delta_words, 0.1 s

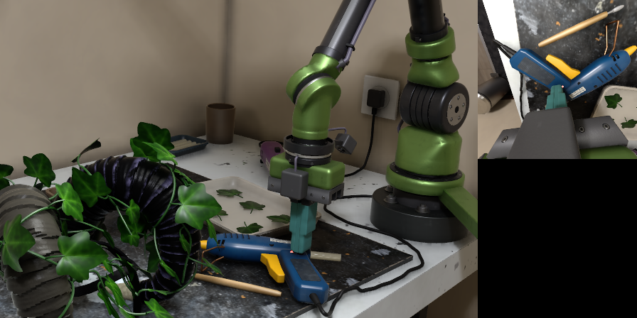R 108 399 935, 0 100 -1, -84 0 54, 0. Camera 1194, 1 29 96, 100 -5 0

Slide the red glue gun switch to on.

R up 1 away 2 tipaway 0
